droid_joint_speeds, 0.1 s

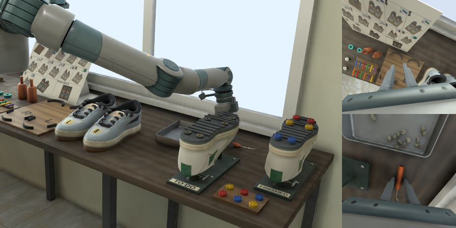R joints 60 29 -60 50 -134 81 81, 777 -420 16, 11 -23 -97, 90 44 0, 31. L joints 87 68 -83 135 -87 94 -65, 426 331 259, 0 -1 -100, 75 -66 0, 28. Torso joints 763. Base. Camera -356 -1381 637, 61 72 -33, 77 -63 6

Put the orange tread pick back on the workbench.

[0.03, 0.04, 0.01, 0.10, 0.02, 0.08, 0.02, 0.76, 0.00, 0.00, 0.00, 0.00, 0.00, 0.00, 0.00, 0.78, 0.000, 0.000, 0.000, 0.00]
